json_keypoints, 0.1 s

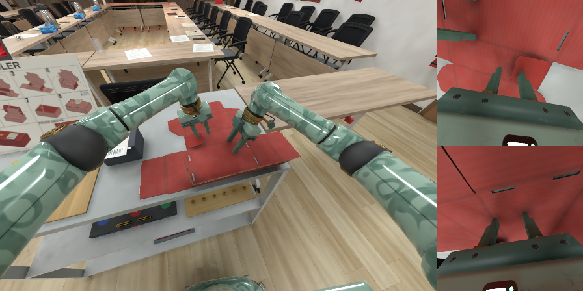R 582 -116 18, -8 44 -90, -98 -18 0, 50. L 644 -2 36, 3 -19 -98, -16 97 -20, 35. Base. Head -8 48. Camera 212 -11 438, 66 -9 -75, -13 -99 0
{"right": {"points": [591.5, -168.2, 125.2, 616.4, -109.4, 17.8, 547.9, -121.8, 17.7]}, "left": {"points": [640.4, 20.8, 153.3, 639.4, 24.0, 30.3, 648.1, -28.9, 41.0]}, "base": [0.0, 0.0, 0.000], "head": [-0.133, 0.843]}

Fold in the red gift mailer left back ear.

{"right": {"points": [591.6, -167.0, 113.2, 616.0, -109.1, 5.2, 547.4, -121.9, 5.3]}, "left": {"points": [640.0, 36.0, 183.7, 638.9, 39.2, 60.7, 647.6, -13.7, 71.4]}, "base": [-0.1, 0.0, 0.000]}
